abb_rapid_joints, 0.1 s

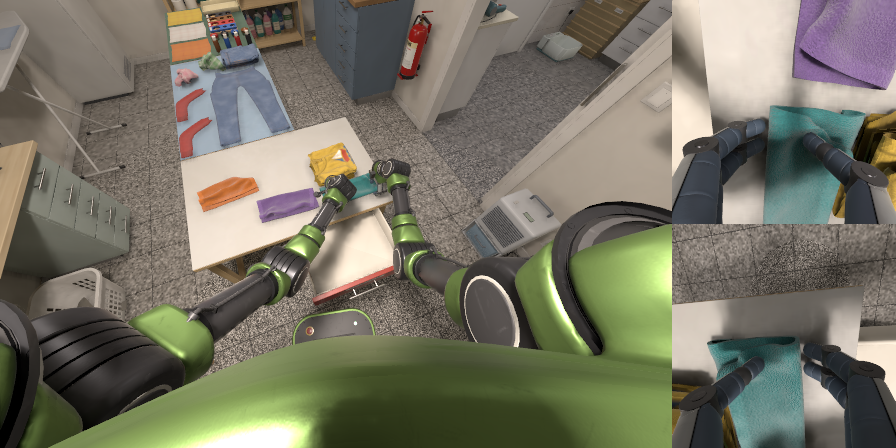R joints 9 20 70 22 -48 149, 677 -279 848, 11 3 -99, -97 -23 -12, 42, tips 0 -30 145, 12 29 147, -12 29 147. L joints -35 30 55 -40 -57 -118, 631 -79 848, 11 3 -99, 97 22 11, 41, tips 0 29 145, 12 -28 147, -12 -28 147. Torso joints 698. Base. Head -9 63. Camera 97 -11 1683, 45 -7 -89, -15 -99 0
T_ROB_R: MoveAbsJ [9.0,20.1,70.1,21.9,-47.6,149.0], vmax, fine, tool0;
T_ROB_R: g_MoveTo 41.9;
T_ROB_R: Set_thumb [0.0,-30.1,145.5];
T_ROB_R: Set_index [11.5,29.3,147.1];
T_ROB_R: Set_middle [-11.5,28.6,147.1];
T_ROB_L: MoveAbsJ [-35.2,29.7,55.0,-40.1,-56.6,-117.9], vmax, fine, tool0;
T_ROB_L: g_MoveTo 40.7;
T_ROB_L: Set_thumb [0.0,29.4,145.3];
T_ROB_L: Set_index [11.5,-28.5,146.7];
T_ROB_L: Set_middle [-11.5,-28.3,146.6];
Set_torso [697.8];
Set_base [0.0,0.0,0.0];
Set_head [-8.7,63.0];

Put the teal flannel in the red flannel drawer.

T_ROB_R: MoveAbsJ [8.9,20.1,69.7,22.0,-47.3,148.9], vmax, fine, tool0;
T_ROB_R: Set_thumb [0.0,-30.1,145.4];
T_ROB_R: Set_index [11.5,29.7,146.9];
T_ROB_R: Set_middle [-11.5,28.5,147.2];
T_ROB_L: MoveAbsJ [-35.1,29.8,54.6,-40.3,-56.4,-117.7], vmax, fine, tool0;
T_ROB_L: Set_thumb [0.0,29.4,145.2];
T_ROB_L: Set_index [11.5,-28.7,146.4];
T_ROB_L: Set_middle [-11.5,-28.4,146.2];
